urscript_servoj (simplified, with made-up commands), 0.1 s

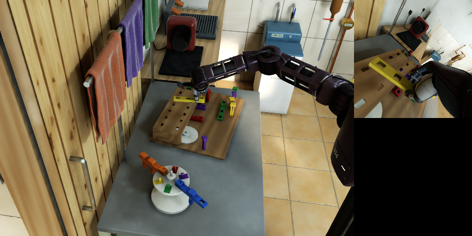R joints 95 54 -119 62 69 -81 112, 522 -503 162, 0 -1 -100, -15 -99 1, 16, tips 12 23 104, 20 51 105, 7 52 105, -8 36 47, -18 35 43. Torso joints 750. Base. Camera 633 727 1093, -2 -76 -65, -100 1 2
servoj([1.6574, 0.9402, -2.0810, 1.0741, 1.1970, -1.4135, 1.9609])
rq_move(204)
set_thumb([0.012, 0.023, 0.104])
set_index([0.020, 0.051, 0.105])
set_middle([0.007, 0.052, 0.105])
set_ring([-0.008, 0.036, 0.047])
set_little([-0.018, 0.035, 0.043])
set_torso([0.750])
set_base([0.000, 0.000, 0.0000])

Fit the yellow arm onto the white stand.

servoj([1.6524, 0.9428, -2.0800, 1.0619, 1.2001, -1.4041, 1.9506])
rq_move(250)
set_thumb([0.015, 0.051, 0.092])
set_index([0.018, 0.038, 0.100])
set_middle([0.004, 0.037, 0.098])
set_ring([-0.008, 0.036, 0.046])
set_little([-0.018, 0.034, 0.044])
set_base([0.002, 0.025, 0.0312])
